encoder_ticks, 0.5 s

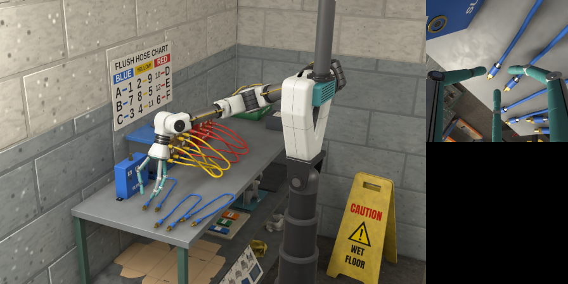R joints 64 15 -85 84 73 -64 -136, 585 131 52, 1 39 -92, -92 -35 -16, 47, tips 0 -29 199, 26 14 200, -26 15 199. Torso joints 498. Base. Camera -618 1538 1027, 50 -78 -38, -84 -55 1
2778,2222,1078,3007,2883,1319,501,47,0,-29,199,26,14,200,-26,15,199,498,0,0,2048

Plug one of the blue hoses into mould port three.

2752,2197,1067,2946,2867,1348,482,29,0,-19,199,17,9,200,-19,11,199,498,0,0,2048
